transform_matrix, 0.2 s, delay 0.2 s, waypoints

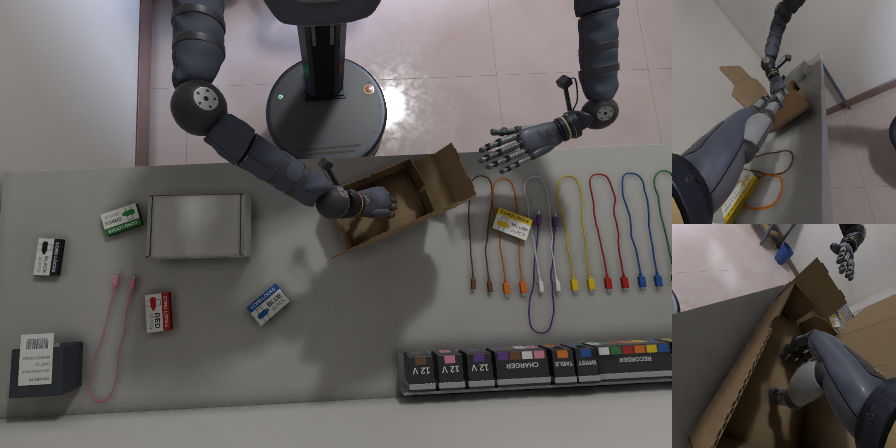R 542 80 818, 14 5 -99, -27 96 1, 49, tips 14 14 124, 21 79 125, 4 78 125, -12 78 122, -28 81 110. L 438 417 866, 13 -47 -88, -24 84 -48, 28, tips 56 -104 74, 26 -143 97, 4 -150 106, -18 -145 98, -40 -123 85. Base. Camera 712 -41 1778, -14 2 -99, 9 100 1
right matrix: -0.954 -0.265 0.137 0.542 -0.261 0.964 0.048 0.080 -0.145 0.010 -0.989 0.818; gripper: 0.049; thumb: 0.014 0.014 0.124; index: 0.021 0.079 0.125; middle: 0.004 0.078 0.125; ring: -0.012 0.078 0.122; little: -0.028 0.081 0.110
left matrix: -0.962 -0.240 0.132 0.438 -0.274 0.841 -0.466 0.417 0.001 -0.484 -0.875 0.866; gripper: 0.028; thumb: 0.056 -0.104 0.074; index: 0.026 -0.143 0.097; middle: 0.004 -0.150 0.106; ring: -0.018 -0.145 0.098; little: -0.040 -0.123 0.085
base: 0.000 0.000 0.000

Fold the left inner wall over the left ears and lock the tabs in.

right matrix: -0.954 -0.270 0.131 0.541 -0.267 0.963 0.040 0.077 -0.137 0.003 -0.991 0.807; gripper: 0.033; thumb: 0.015 0.019 0.124; index: 0.021 0.077 0.125
left matrix: -0.962 -0.243 0.128 0.439 -0.274 0.843 -0.463 0.417 0.005 -0.480 -0.877 0.865; middle: 0.004 -0.153 0.102; ring: -0.018 -0.144 0.098
